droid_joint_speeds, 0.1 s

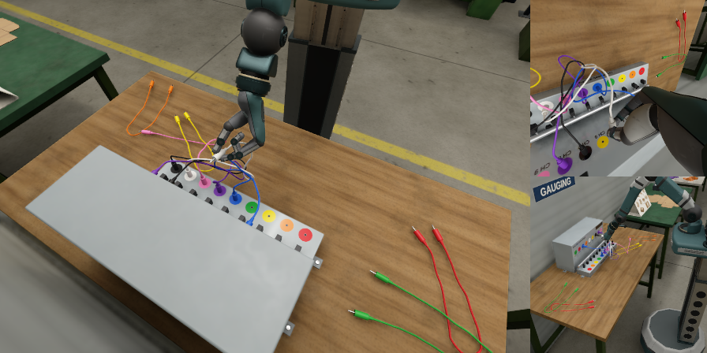R joints 3 45 110 -13 -110, 648 -69 1032, 62 -60 -50, 19 74 -65, 1, tips 15 35 125, 16 58 126, 7 45 63. Torso joints 829. Camera 929 135 1447, -51 -20 -83, -35 94 -1

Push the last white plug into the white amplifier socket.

[-0.07, 0.37, -0.71, 0.58, -0.44, 1.00, 0.000, 0.000, 0.000, 0.000, 0.000, 0.000, 0.000, 0.000, 0.000, 0.000]
